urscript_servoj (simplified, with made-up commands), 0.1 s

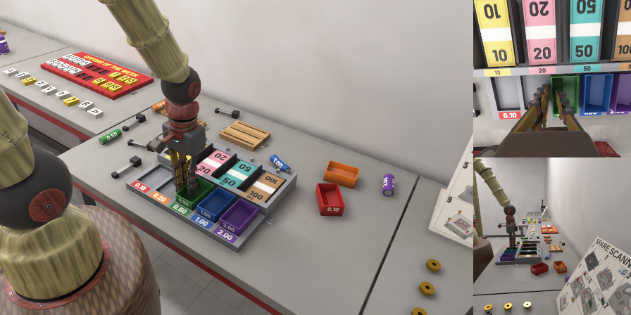R joints -21 -12 39 123 0 30 -3, 346 124 35, 0 0 -100, 42 -91 0, 16. Torso joints 191. Base. Camera 93 -507 630, 43 68 -60, 86 -51 4
servoj([-0.3746, -0.2016, 0.6824, 2.1428, -0.0062, 0.5157, -0.0543])
rq_move(224)
set_torso([0.191])
set_base([0.000, 0.000, 0.0000])

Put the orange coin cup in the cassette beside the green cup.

servoj([-0.3745, -0.2076, 0.6754, 2.1445, -0.0062, 0.5270, -0.0544])
